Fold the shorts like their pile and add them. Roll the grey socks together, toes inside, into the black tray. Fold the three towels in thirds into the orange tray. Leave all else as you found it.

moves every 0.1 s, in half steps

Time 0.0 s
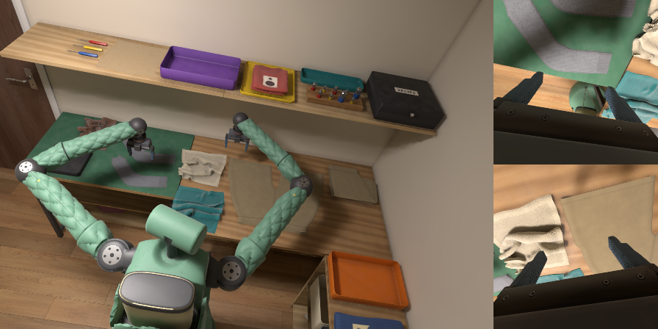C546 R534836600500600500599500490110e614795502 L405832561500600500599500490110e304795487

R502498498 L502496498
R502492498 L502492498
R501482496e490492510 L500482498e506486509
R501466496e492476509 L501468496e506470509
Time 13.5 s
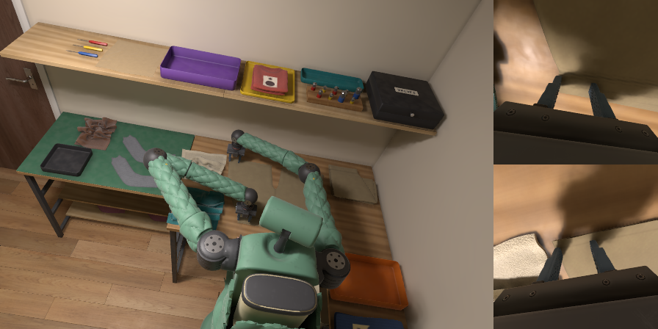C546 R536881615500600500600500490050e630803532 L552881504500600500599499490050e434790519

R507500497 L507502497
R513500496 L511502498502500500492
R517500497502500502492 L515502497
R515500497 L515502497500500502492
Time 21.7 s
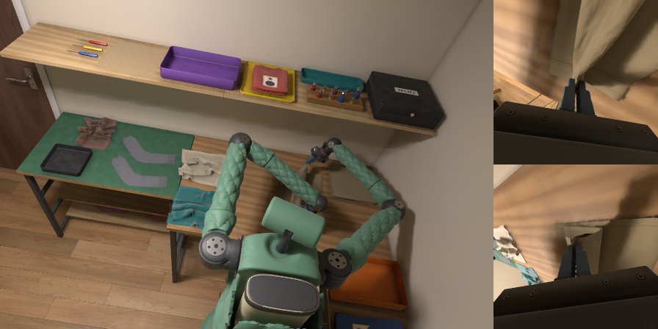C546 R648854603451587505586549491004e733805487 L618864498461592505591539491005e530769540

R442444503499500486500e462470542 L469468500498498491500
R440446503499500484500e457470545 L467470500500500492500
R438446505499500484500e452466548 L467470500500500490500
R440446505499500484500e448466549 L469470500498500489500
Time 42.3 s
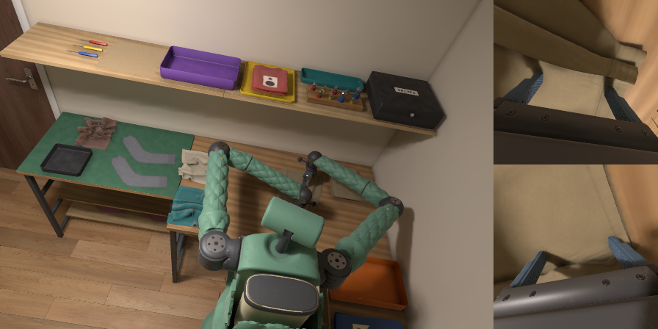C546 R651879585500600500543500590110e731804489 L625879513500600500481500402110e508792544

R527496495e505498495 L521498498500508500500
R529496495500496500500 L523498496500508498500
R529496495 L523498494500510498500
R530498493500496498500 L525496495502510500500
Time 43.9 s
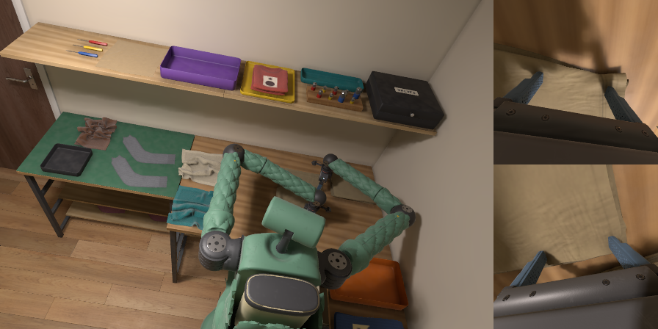C546 R674879583500600500533500595110e741803477 L644879511499600500458500409110e526793543

hold
hold
R511496498500498498500 L502498498500502498500
R523496496500496498500 L509498498
R527496495500494500500 L511496498500502500500
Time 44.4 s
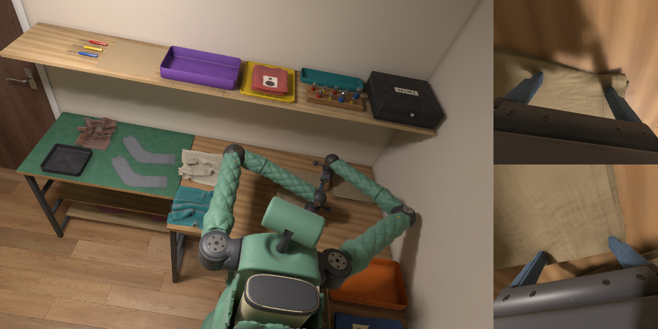C546 R678879582500600500531500595110e742803476 L645879511500600500457500410110e527793543

R525496495 L509496498
R515496497500498500500
hold
hold
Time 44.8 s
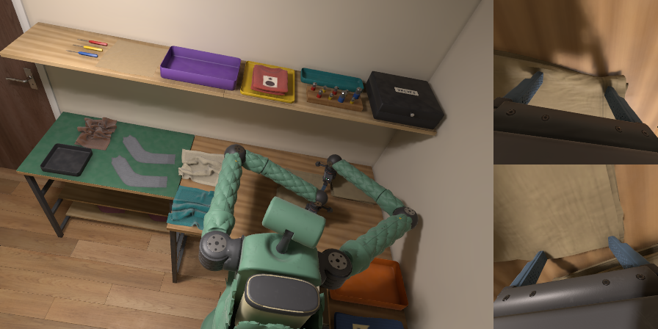C546 R681879582500600500529500596110e743803474 L646879511500600500457500410110e528793543

hold
R498488498500498500492 L499490496500500500492
R500478498 L499482496
R501460496e497486506 L499466496500498500500
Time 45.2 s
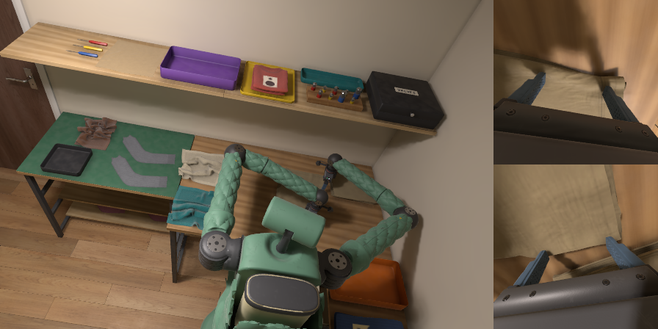C546 R681877582500600500528500596102e744802474 L646877511500600500457500410102e528792543

R499448494500498500492 L497456495500496500492
R498444489 L493452493500494500500e496476499
R497454485500498500492 L490458490500494500492
R493458474500496500500 L482462488500492500500
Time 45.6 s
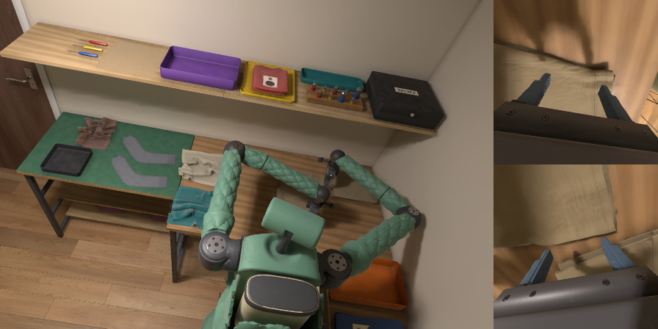C546 R681866580500600500527500596086e745799472 L645868510500600500461500408086e527787542

R486464465500494500492 L469468490500490500492
R477470449e511488484 L455474492500490500500
R473474438500496498492 L445476490500490500492
R467474427500494498500 L435476490500490500500
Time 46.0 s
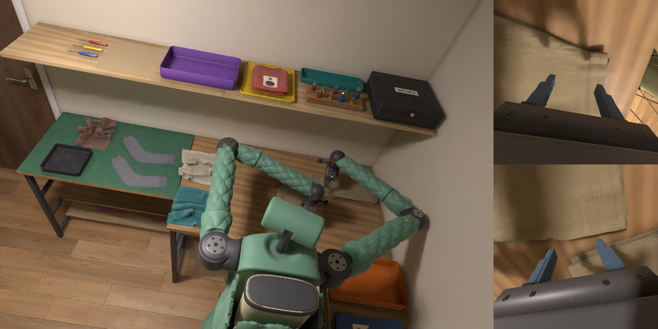C546 R677861572500600501524499597070e748796468 L634862508500600500469500405070e518783543

R500502502500500500492 L520504502500504500492
L548512505
R502502500500500502494 L527506499500504502494
R496496497
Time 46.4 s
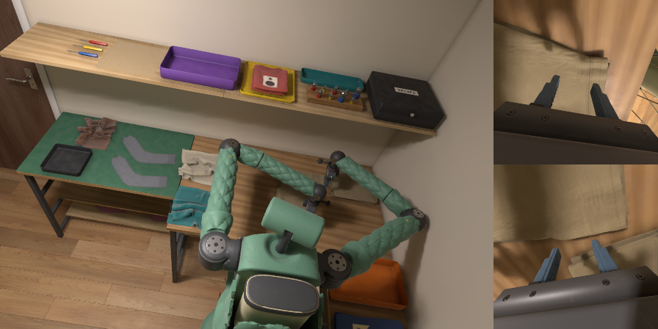C546 R677861572500600501524499597056e748796467 L638864508499600500466500406056e521784543

L498498498
R498502502e493502515
Re491480515 Le502506500
Re489462516
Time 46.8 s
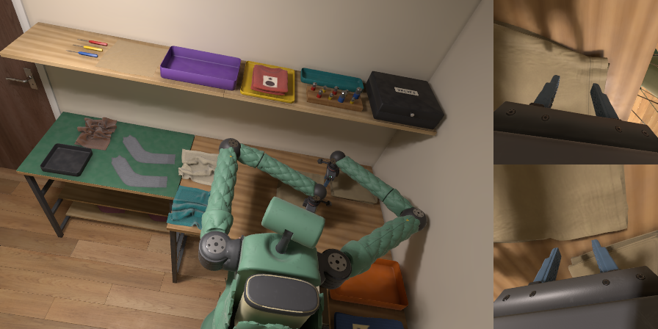C546 R677862572500600500524500597056e748795467 L639864509499600500466500406056e521784543

R500498500
L498498498
hold
hold
hold
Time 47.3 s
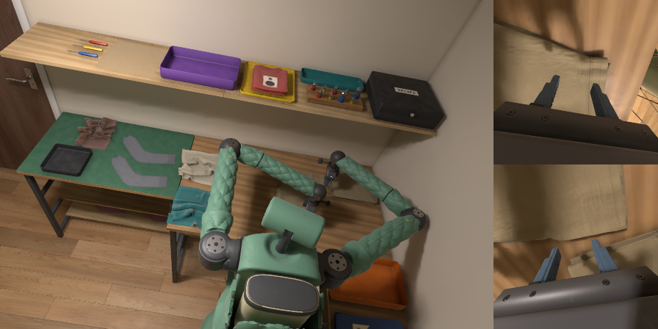C546 R677862573499600500524500597056e748795467 L639864508499600500466500406056e521784543

R492496499 L489496496500498500500
R486494501 L477494494500496500500
R473492505500498500500 L457490492500492500500
R462488509500496498500 L437486488500490498500
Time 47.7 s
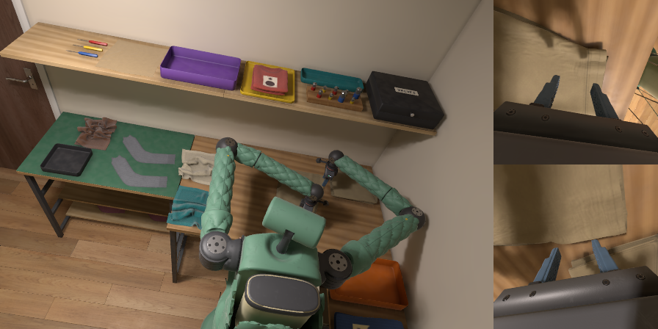C546 R674862574499600500523500597056e747795469 L632863507499600500470500405056e516783543

R453486512500496498500 L419484485500486498500
R449486513500496500500 L412484481500484500500
R449488513500494500500e470498543 L410484481500484500500e422494493
R449488511500494500500 L414486482500484500500e420490491
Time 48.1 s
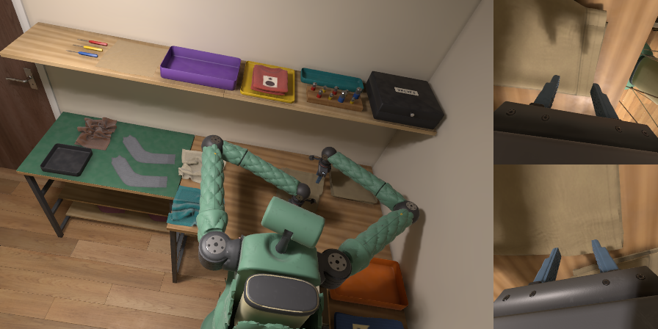C546 R663859577500600500519500598056e742795476 L614860504500600500481500402056e499781542

R451486511500496500500 L417486485500486500500
R458490508500496500500 L428488484500488500500
R472492507 L451490489500492502500
R483494503 L471492493500494502500
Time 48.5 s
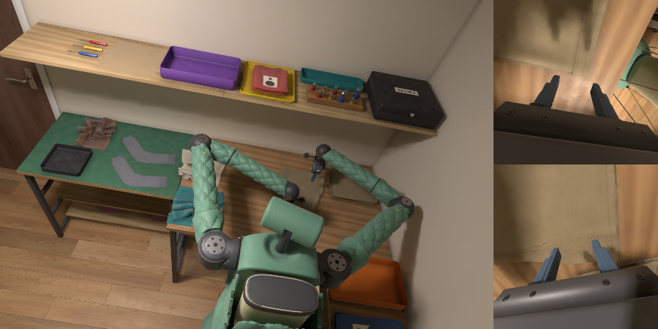C546 R656858579500600500517500598056e738794482 L600858501500600500489500401056e484779540

R492496500 L487496495
hold
hold
hold
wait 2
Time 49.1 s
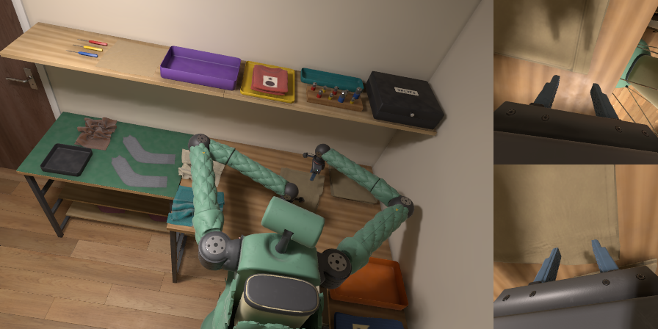C546 R655858579500600500517500598056e737794483 L599858501500600500490500401056e483779539

Re490476510
Re487452514 Le500506500
Re485448514
Re483444513
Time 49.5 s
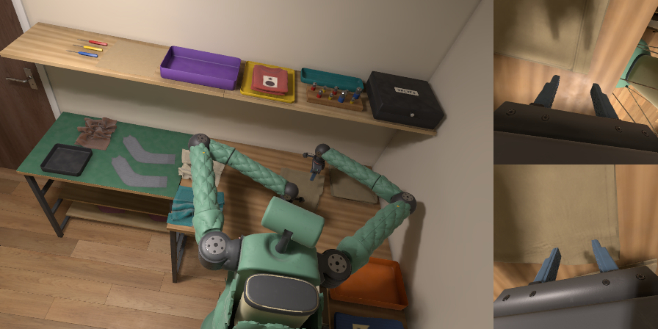C546 R655858579500600500517500598056e736785483 L599858501500600500490500401056e483778539

Re479442514
Re477446516
Re475446516
Re473446515
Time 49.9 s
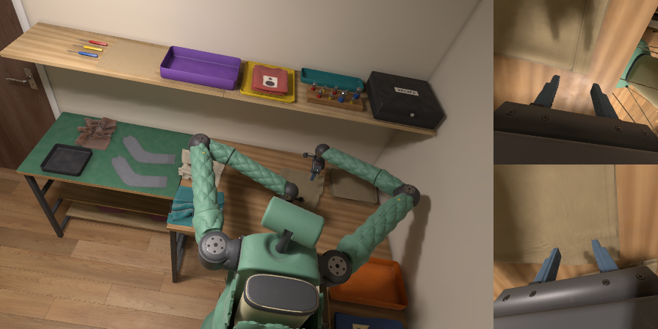C546 R655858579500600500517500598056e733771484 L599858501500600500490500401056e483779539

Re468444518
Re466444518
Re464446518
Re460448519
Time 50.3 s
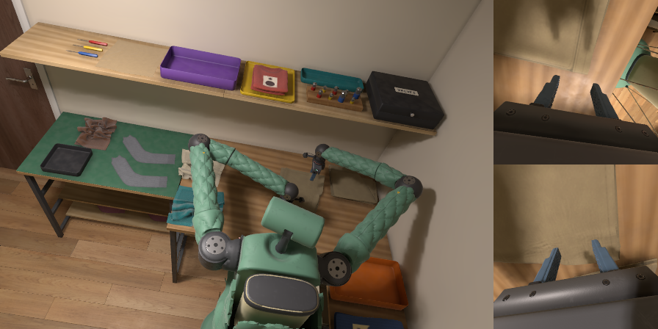C546 R655858579500600500517500598056e728757485 L599858501500600500490500401056e483779539

Re457448521
Re456448520
Re451450521
Re449452521
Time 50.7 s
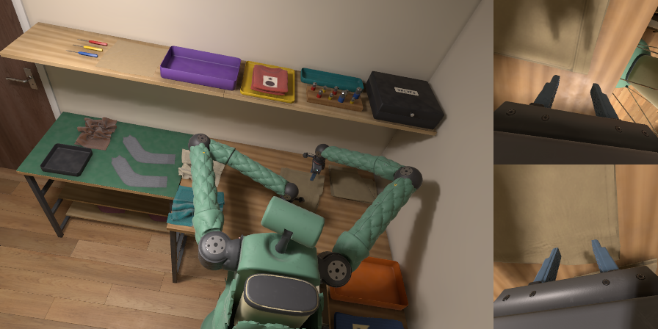C546 R655858579500600500517500598056e720743486 L599858501500600500490500401056e483779540

Re447456521
Re451466521
hold
hold
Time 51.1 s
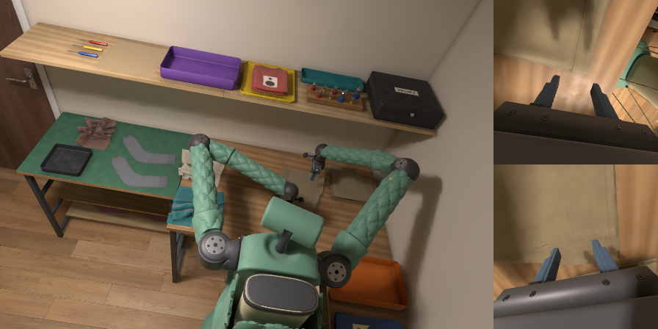C546 R655858579500600500517500598056e712734487 L599858501500600500490500401056e483779539

hold
hold
hold
hold
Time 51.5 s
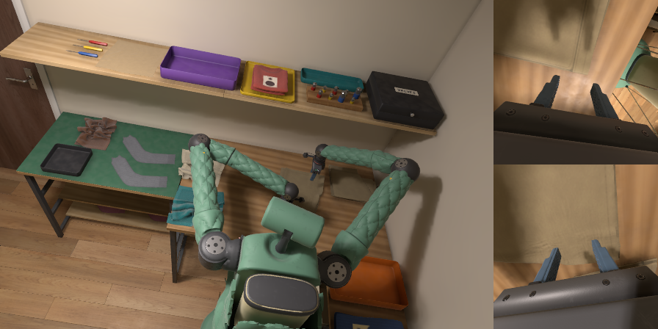C546 R655858579500600500517500598056e712734487 L600858501500600500490500401056e483779539

R494496499500498498500 L496496499 B500500499
R491496502 L494496501 B499501497
R486496508500498500500 L491498502500498500500 B499502494
R482496509500496500500 L489498502500496500500 B499502492
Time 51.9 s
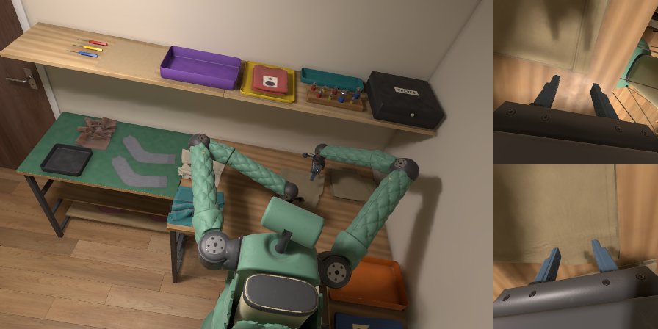C546 R655858579500600500517500599056e711734487 L599858501500600500490500401056e483779540

R477496512500496500500e476516530 L489498504500496500500 B499503490
R473496515500496500500e474514532 L487498506500496500500 B498503488
R466496518500494500500e473518536 L484498507500494498500 B498504486
R464496520500494500500e471520537 L482496507500492498500 B498504484
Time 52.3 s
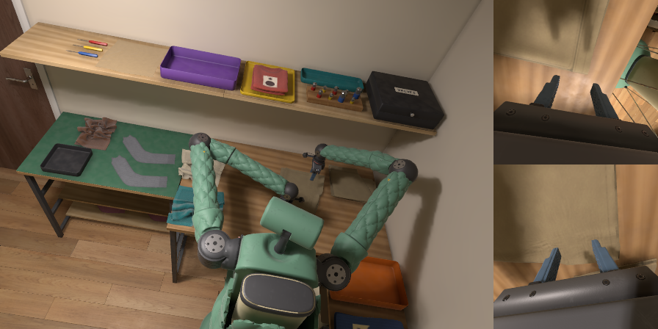C546 R655858579500600500517500599056e709735486 L599858501500600500490500401056e483779542

R461498521500494500500e468522539 L480498508500492500500 B498505482
R459498523500492500500e468522539 L480498510500494500500 B497505481
R456496526502492500500e466522540 L477498512500492500500 B497506479
R454494526502492500500 L475496512500492500500 B497506478
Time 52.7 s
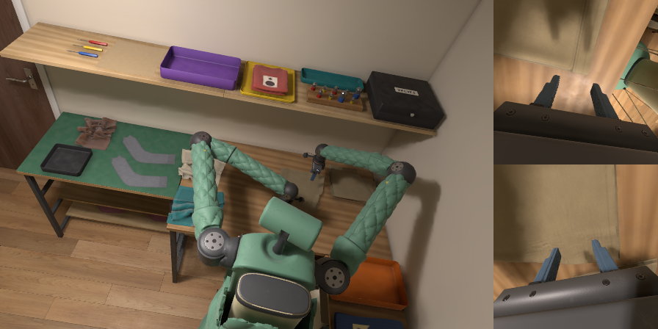C546 R655858579500600499517500599056e707736482 L600858501501600500490500401056e484779544

R450496527500492500500 L476496510500492500500 B497506477
R452498530500492500500e461526548 L475498512500490500500 B497506477
R452498530500490500500e459524547 L475498512500490500500 B497507477
R450496529500490500500e461526546 L475498512500492500500 B497507477
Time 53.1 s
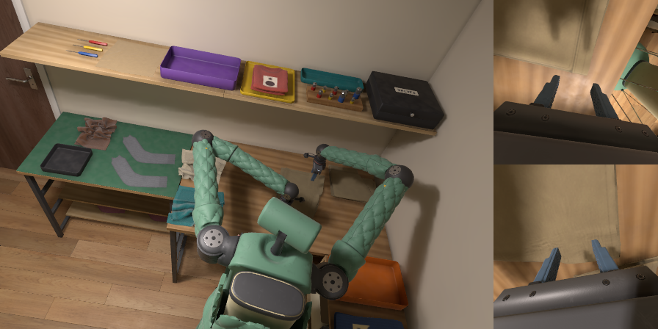C546 R656858579500600500518500598056e703738479 L600858501500600500490500401056e486779548

R450496529500492500500e463528544 L475498514500492500500 B496506477
R452496530502492498500e463528544 L475498514500492500500 B496506477
R452496526502492500500e463528544 L477496512502490500500 B497506477
R454496528500492500500e464528542 L480496510502490500500 B497506478
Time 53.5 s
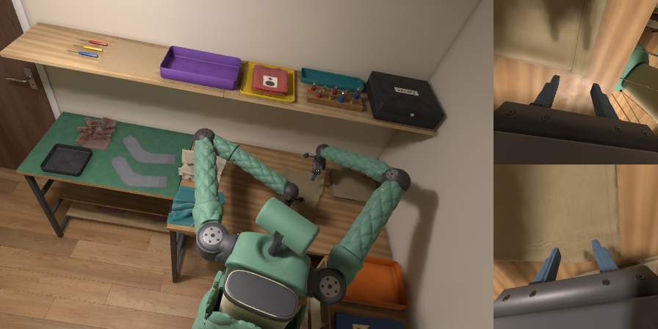C546 R656858578500600500518500598056e700740475 L600858501501600500489500401056e488779552

R456498528500492500500e466530542 L480498510500492500500 B497506478
R457498524500492500500e468528539 L478498510500494500500 B497506479
R461496523502492500500e471526537 L480498508500494500500 B498506481
R463498522502492500500e473528536 L482498509500492500500 B498505483
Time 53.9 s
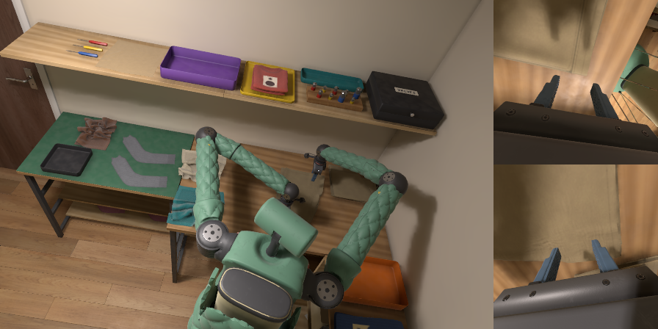C546 R657858578500600499518500598056e697742472 L600858501501600500488500401056e490779555

R468498520500494500500e475530534 L484498509500492500500 B498504484
R473496515500496500500e476526532 L487498506 B498504486
R477494514500496500500 L489496504500496500500 B498503488
R480496510500496500500 L491496504500496500500 B498503489
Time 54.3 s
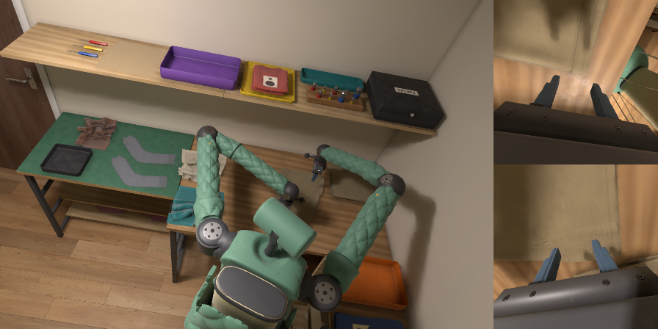C546 R657858578500600500519500598056e694744470 L600858501501600500488500401056e491779557

R484498507502496500500 L493498503 B499502492
R491498506 L496498501500498502500 B499502494
R495498503500498500500 B499501496
L500498498
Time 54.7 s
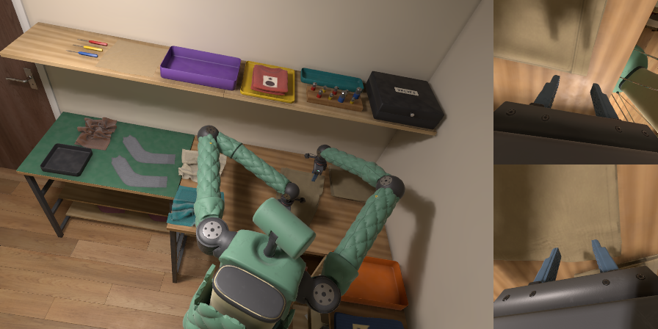C546 R658858578500600500519500598056e694745469 L601858501500600499488500401056e492780558

hold
hold
R498496487
R493496474e519524497
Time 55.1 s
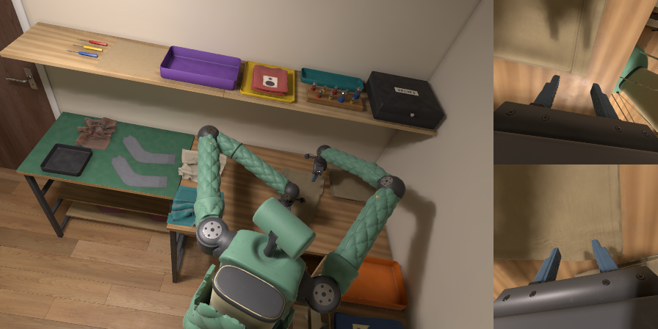C546 R657858576500600500518500598056e694745469 L601858501500600500488500401056e492780558

R488494455500498500500e542536483
R484494436e556542472
R481492419500496500500e564544461
R476492410e554526459
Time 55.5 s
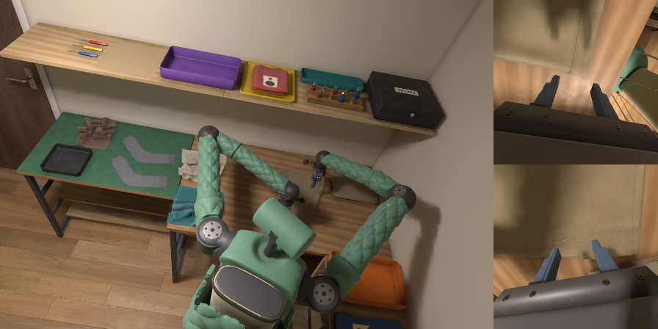C546 R654857565501600500517500599056e706749460 L601858501500600500488500401056e492780558

R475494406500496502500e538504462
R475494406e527490466
R477496406500496500500e522490468
R475496408e520490469
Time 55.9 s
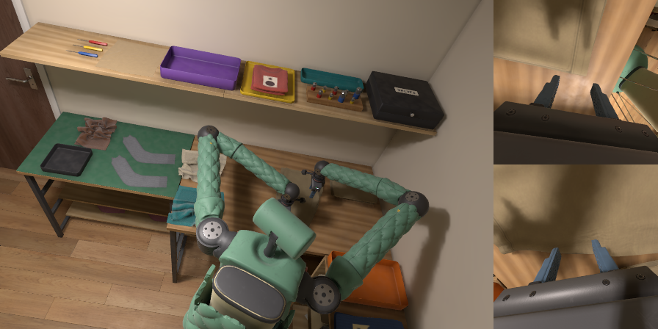C546 R648856542500600501513499599056e713745450 L601858501500600500488500401056e492780558

R477498408498496500500e520492469
R479498407e520492469
R479500407498498502500
R477502404e539528465
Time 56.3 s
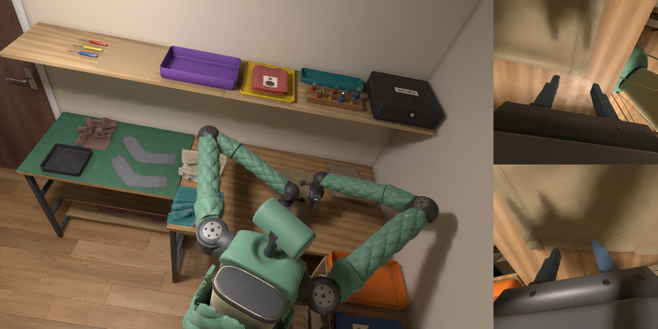C546 R643856522500600500512500599056e718742441 L601858501500600500488500401056e492780558

R477504406500498500500e539534467
R480506409e528518471
R481504417e517504477
R483506428e512504482
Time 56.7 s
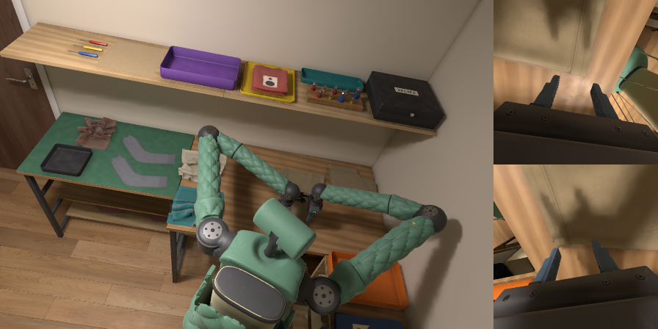C546 R640858505500600501511499599056e725744433 L601858500500600500488500401056e492780558

R488504447e508506489
R492500468e505508497
R497498485e504508503
R497500493500498500500e501508506
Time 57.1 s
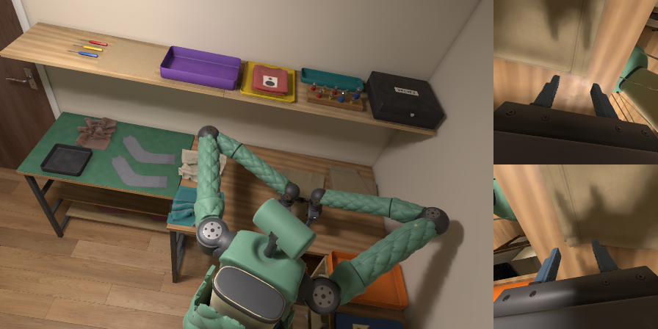C546 R638859498500600500511500599056e726744430 L601858501500600500488500401056e492780558

hold
hold
R500496500
B500501499
L499498496 B501503497
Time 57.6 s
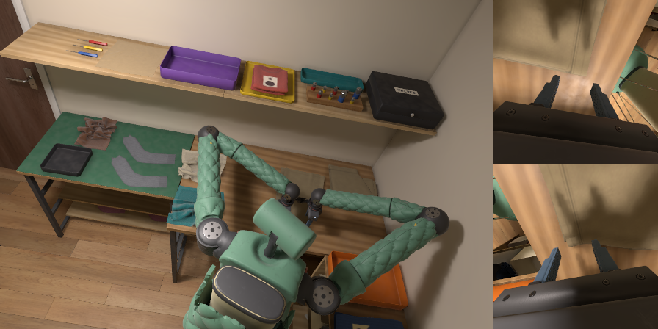C546 R638859498500600500510500599056e726744430 L601858500500600500488500401056e492780558

R499498496500498500500 L499498494500498500500 B501505496
L499498494500496500500 B502507494
R499498496500496500500 L500498492500496500500 B502509492
R501496496500496500500 L500496492500496500500 B502511491
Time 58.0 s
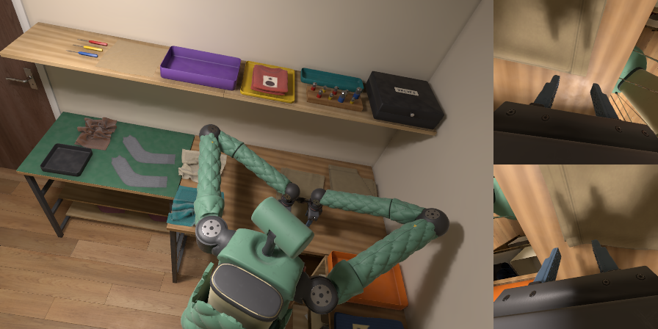C546 R638859498500600500510500599056e725744428 L601858500500600500488500401056e494780561

R501496494500496500500 L500496490500496500500 B503512490
R499496496500496500500 L500496488500496500500 B503513488
R501498496500494500500 L502500488500496500500 B503514487
R501498494500494500500 L502498488500494500500 B504515487
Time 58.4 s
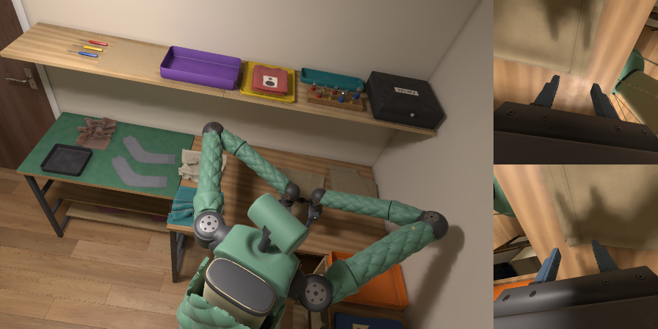C546 R638859497500600500510500599056e723744425 L601858500500600500488500401056e498780567

R501498494500494500500 L500498488500494500500 B504515487
R501498496 L500498488500494498500 B504515487
R501498494500496500500 L501498486500496498500 B504516486
R501498494500494500500 L500496488500496500500 B503515486
